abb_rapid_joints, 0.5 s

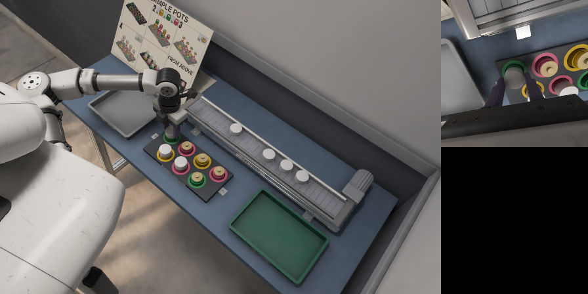R joints -56 93 83 121 83 95 131, 649 -34 60, 0 0 -100, -29 -96 0, 40. Torso joints 626. Base. Camera 39 -418 1004, 54 18 -82, 42 -91 8
MoveAbsJ [-56.1,93.3,82.8,121.3,83.4,94.5,131.1], vmax, fine, tool0;
g_MoveTo 39.7;
Set_torso [625.5];
Set_base [0.0,0.0,0.0];

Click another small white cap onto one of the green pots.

MoveAbsJ [-56.1,93.0,83.4,121.5,84.1,94.1,131.0], vmax, fine, tool0;
g_MoveTo 51.8;
